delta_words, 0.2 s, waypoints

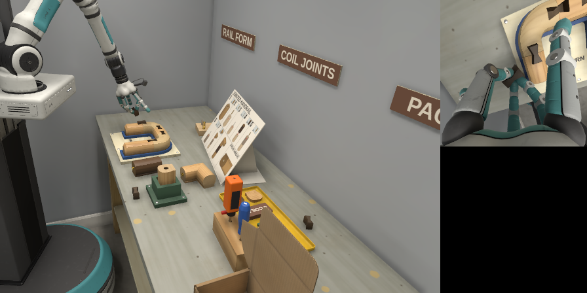R -382 618 1562, 30 95 5, -72 26 -64, 9, tips 0 -14 145, 96 -31 143, 6 11 146, -6 10 146, -100 -33 140. Base. Camera 1520, 3 45 89, 100 -7 0

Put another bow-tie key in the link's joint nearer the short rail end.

R right 90 up 40 near 60 tipnear 5 cw 11 tipleft 1 close 9t500514491i503499498m496487492r506490493l500500500 B500500500
